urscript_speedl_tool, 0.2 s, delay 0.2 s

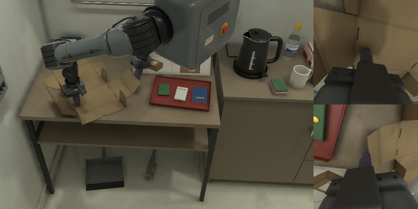R -80 1152 1441, -20 97 -11, -84 -23 -50, 0. L -369 1187 1272, 2 100 1, 86 -2 51, 0. Base. Camera 1202, 1 68 73, 100 -2 0

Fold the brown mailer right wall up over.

speedl(in_tool([-0.004, 0.049, 0.041, -0.18, 0.00, 0.04]), a=5) # right
rq_move(255) # right
speedl(in_tool([0.000, 0.000, 0.000, 0.00, 0.00, 0.00]), a=5) # left
rq_move(251) # left
set_base([0.000, 0.000, 0.00])
